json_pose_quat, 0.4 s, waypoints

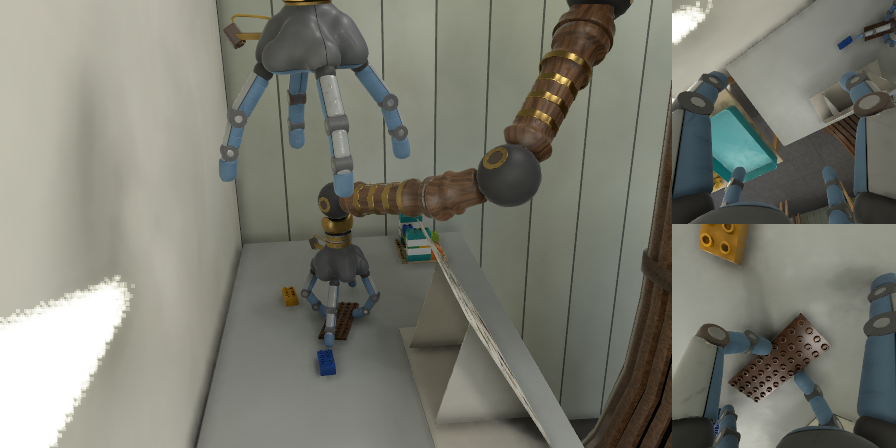R 600 -386 12, 0 0 -100, -88 48 0, 52, tips 0 -36 169, 140 0 163, 0 35 167, -136 0 166. L 773 154 551, 0 0 -100, 0 -100 0, 195, tips 0 110 179, 110 0 179, 0 -110 179, -110 0 179. Camera 964 912 769, -25 -90 -37, -96 28 -5
{"right": {"position": [0.600, -0.386, 0.012], "rotation": [0.001, -0.511, 0.860, -0.002], "gripper": 0.052, "thumb": [0.000, -0.036, 0.169], "index": [0.140, 0.000, 0.163], "middle": [0.000, 0.035, 0.167], "ring": [-0.136, 0.000, 0.166]}, "left": {"position": [0.773, 0.154, 0.551], "rotation": [0.000, 1.000, 0.000, -0.001], "gripper": 0.195, "thumb": [0.000, 0.110, 0.179], "index": [0.110, 0.000, 0.179], "middle": [0.000, -0.110, 0.179], "ring": [-0.110, 0.000, 0.179]}}

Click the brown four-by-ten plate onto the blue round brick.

{"right": {"position": [0.600, -0.386, 0.028], "rotation": [0.000, -0.511, 0.860, -0.001], "gripper": 0.037, "thumb": [0.000, -0.031, 0.165], "index": [0.130, 0.000, 0.170], "middle": [0.000, 0.028, 0.163], "ring": [-0.130, 0.000, 0.171]}, "left": {"position": [0.773, 0.153, 0.551]}}
